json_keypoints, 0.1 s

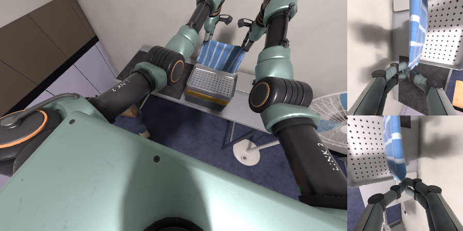R 769 -95 1162, 41 0 -91, 91 1 41, 0, tips 0 -6 146, 12 6 146, -12 7 146. L 770 95 1163, 41 0 -91, -91 0 -41, 0, tips 0 6 145, 12 -4 147, -12 -3 147. Base. Camera 115 24 1518, 42 17 -89, 37 -93 0
{"right": {"points": [719.8, -95.1, 1271.3, 759.6, -95.5, 1157.6, 777.8, -95.4, 1165.8], "thumb": [0.0, -6.2, 145.6], "index": [11.5, 5.9, 145.8], "middle": [-11.5, 7.0, 146.1]}, "left": {"points": [720.2, 95.4, 1271.8, 760.7, 94.9, 1158.4, 778.9, 94.8, 1166.6], "thumb": [0.0, 5.9, 145.2], "index": [11.5, -3.7, 147.3], "middle": [-11.5, -3.4, 146.8]}, "base": [0.0, 0.0, 0.000]}

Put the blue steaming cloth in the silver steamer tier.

{"right": {"points": [721.6, -96.4, 1268.6, 760.2, -99.4, 1154.6, 778.5, -99.1, 1162.5], "thumb": [0.0, 22.3, 127.8], "index": [11.5, -15.2, 134.5], "middle": [-11.5, -14.8, 134.5]}, "left": {"points": [721.5, 94.1, 1263.1, 760.8, 91.4, 1149.3, 779.1, 91.6, 1157.4], "thumb": [0.0, -20.9, 127.7], "index": [11.5, 20.1, 134.0], "middle": [-11.5, 19.0, 134.3]}}
